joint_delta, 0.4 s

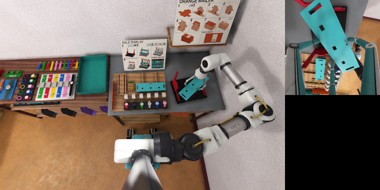R joints 88 73 -94 92 -91 84 38, 490 -422 208, 0 0 -100, -95 33 0, 104, tips 0 -56 200, 55 32 199, -48 27 200. Torso joints 456. Base. Camera 34 -13 1155, 36 0 -93, -2 -100 -1

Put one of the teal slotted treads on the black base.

R429509481452488413663485t500507500i483490500m507497500 B500500500
